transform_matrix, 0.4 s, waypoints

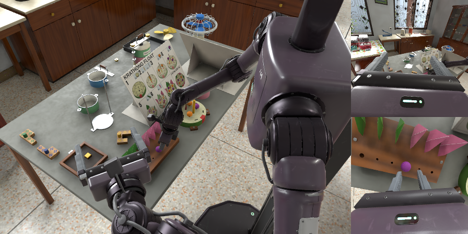R 441 -157 87, 25 -9 -96, -7 -99 8, 39. L 457 259 590, 57 -82 -7, -82 -58 0, 110. Base. Camera 246 594 1041, 13 -69 -71, -98 -19 0
right matrix: 0.965 -0.074 0.250 0.441 -0.052 -0.994 -0.093 -0.157 0.256 0.077 -0.964 0.087; gripper: 0.039
left matrix: 0.044 -0.818 0.574 0.457 -0.055 -0.576 -0.816 0.259 0.997 0.004 -0.071 0.590; gripper: 0.110
base: 0.000 0.000 0.000

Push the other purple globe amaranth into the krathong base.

right matrix: 0.961 -0.110 0.255 0.460 -0.086 -0.991 -0.105 -0.150 0.264 0.079 -0.961 0.052
left matrix: 0.042 -0.818 0.574 0.457 -0.056 -0.575 -0.816 0.259 0.998 0.003 -0.070 0.590
